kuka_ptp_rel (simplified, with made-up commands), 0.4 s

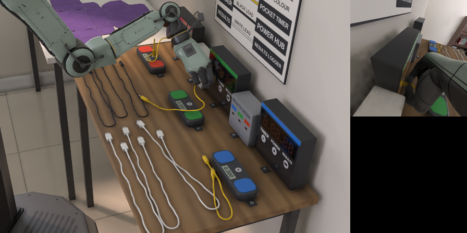R joints -45 23 85 -41 -95 103, 609 317 839, 33 19 -92, 50 -86 0, 0, tips 20 41 129, 25 64 132, 8 54 76, -14 52 67. Torso joints 617. Base. Camera 747 -1124 1702, -14 81 -57, 98 19 4

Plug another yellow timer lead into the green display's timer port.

; hold
